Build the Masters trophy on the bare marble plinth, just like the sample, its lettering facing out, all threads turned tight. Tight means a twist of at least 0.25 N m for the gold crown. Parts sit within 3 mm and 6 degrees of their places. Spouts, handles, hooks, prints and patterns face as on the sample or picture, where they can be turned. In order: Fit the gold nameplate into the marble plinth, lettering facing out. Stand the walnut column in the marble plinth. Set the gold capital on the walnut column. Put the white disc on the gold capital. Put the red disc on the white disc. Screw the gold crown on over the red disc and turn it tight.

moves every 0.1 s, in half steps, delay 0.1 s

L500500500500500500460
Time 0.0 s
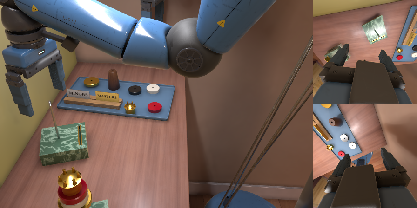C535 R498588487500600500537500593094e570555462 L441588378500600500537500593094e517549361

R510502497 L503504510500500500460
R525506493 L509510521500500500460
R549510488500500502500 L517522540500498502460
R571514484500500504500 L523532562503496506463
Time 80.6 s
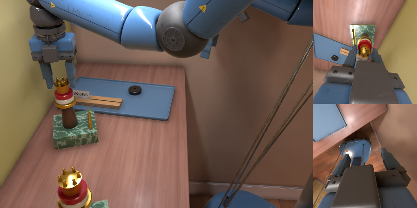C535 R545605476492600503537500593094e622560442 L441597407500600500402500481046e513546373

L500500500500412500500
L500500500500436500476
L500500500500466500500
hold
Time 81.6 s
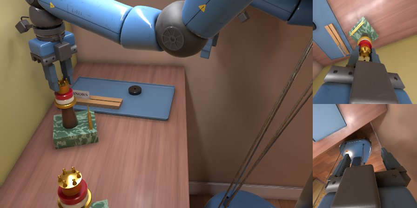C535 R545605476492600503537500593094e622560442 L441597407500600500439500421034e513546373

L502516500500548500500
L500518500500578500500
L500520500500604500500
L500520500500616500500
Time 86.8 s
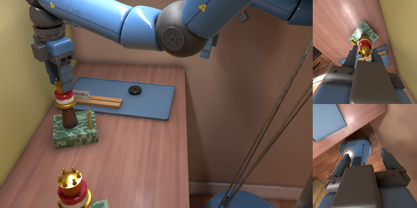C535 R545605476492600503537500593094e622560442 L441597407500600500419500559046e513546373

L500500500500392502500
L502500500500392500500
L502498500500392500500
L500498500500394500500
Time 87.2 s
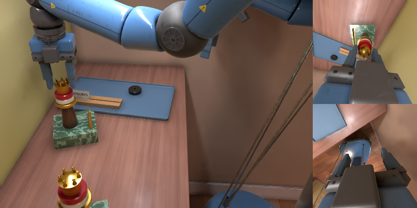C535 R545605476492600503537500593094e622560442 L441597407500600500402500479046e513546373

L500500500500414500500
L500500500500440500476
L500500500500468500500
hold
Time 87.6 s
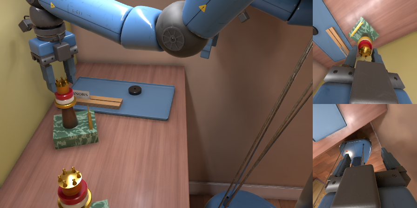C535 R545605476492600503537500593094e622560442 L441597407500600500435500424046e513546373

hold
hold
hold
hold
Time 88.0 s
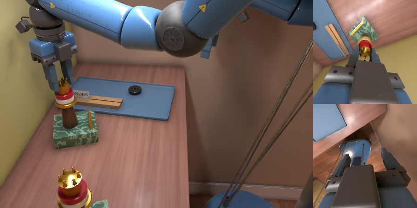C535 R545605476492600503537500593094e622560442 L441597407500600500439500421034e513546373

hold
hold
L500510500500522500500
L500518500500544500500
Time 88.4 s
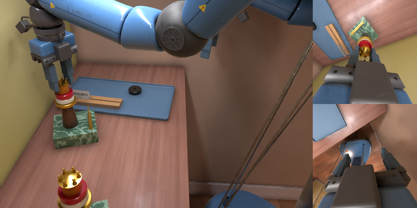C535 R545605476492600503537500593094e622560442 L441597407500600500438500421034e513546373

L500520500500554500500
L500520500500558500500
L500520500500560500500
L500520500500560500500
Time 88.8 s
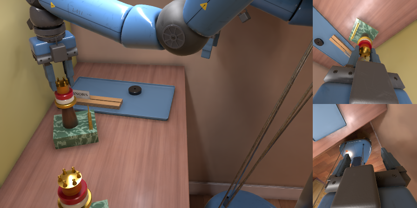C535 R546605476492600503537500593094e622560442 L441597407500600500414500450034e513545374

L500520500500560500500
L500520500500560500500
L500520500500560500500
L500520500500560500500
